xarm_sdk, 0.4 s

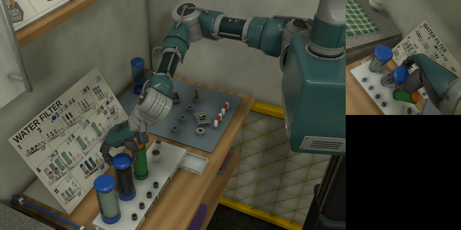R 531 -2 186, -1 1 -100, 100 4 -1, 51, tips 14 14 125, 24 80 126, 6 79 125, -10 42 56, -22 42 51. Base. Camera 282 708 962, 10 -76 -64, -99 -12 -2
arm.set_servo_cartesian([530.7, -2.0, 185.7, -179.6, -0.5, 92.4])
arm.set_gripper_position(449)
arm.move_thumb(14.3, 13.6, 124.6)
arm.move_index(24.1, 79.6, 125.7)
arm.move_middle(6.2, 79.0, 125.3)
arm.move_ring(-10.1, 42.4, 56.3)
arm.move_little(-21.7, 41.5, 51.4)
base.move(0.0, 0.0, 0.0)

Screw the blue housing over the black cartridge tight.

arm.set_servo_cartesian([530.4, -1.1, 185.6, -179.5, 0.1, 41.5])
arm.set_gripper_position(315)
arm.move_thumb(19.1, 35.6, 120.6)
arm.move_index(22.8, 70.0, 124.5)
arm.move_middle(6.2, 70.2, 123.4)
arm.move_ring(-10.2, 42.7, 55.9)
arm.move_little(-21.1, 40.6, 52.1)
